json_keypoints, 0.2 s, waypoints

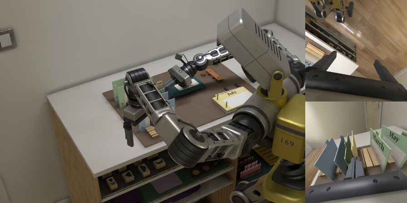R 544 -47 99, 39 85 -35, 91 -42 0, 1. L 323 360 245, 0 0 -100, 0 100 0, 110. Base. Camera -407 1191 1172, 51 -63 -59, -80 -60 -5
{"right": {"points": [497.2, -149.6, 140.3, 534.7, -42.9, 98.9, 553.8, -51.7, 98.9]}, "left": {"points": [322.6, 359.8, 364.9, 322.5, 424.8, 244.9, 322.6, 294.8, 244.9]}, "base": [0.0, 0.0, 0.000]}

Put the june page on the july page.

{"right": {"points": [494.9, -160.6, 167.4, 532.7, -54.0, 126.1, 550.9, -62.5, 125.6]}, "left": {"points": [322.5, 359.8, 364.9, 322.5, 424.9, 244.9, 322.6, 294.9, 244.9]}}
